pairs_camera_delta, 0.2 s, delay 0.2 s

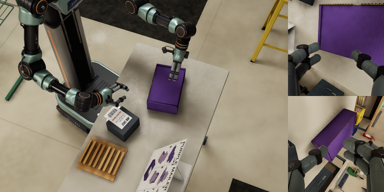R -95 -12 1903, 72 -17 67, 15 -91 -39, 27, tips 0 -23 146, 12 21 146, -12 21 147. L 141 -103 1911, -19 80 57, 16 -55 82, 55, tips 0 37 146, 12 -36 146, -12 -36 147. Base. Camera 1767, -3 -51 -86

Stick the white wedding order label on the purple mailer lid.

R: position x=-86 y=+58 z=-16 rotation rx=+18.8 ry=+20.4 rz=+13.7 grip=+1 thumb thumb_x=+0 thumb_y=-1 thumb_z=+0 index index_x=+0 index_y=+0 index_z=+0 middle middle_x=+0 middle_y=+0 middle_z=+0 | L: position x=+0 y=-1 z=+0 rotation rx=-0.2 ry=+0.0 rz=-0.2 grip=+1 thumb thumb_x=+0 thumb_y=+0 thumb_z=+0 index index_x=+0 index_y=+1 index_z=+0 middle middle_x=+0 middle_y=+0 middle_z=+0 | base forward=+0 left=+0 turn_left=+0.0
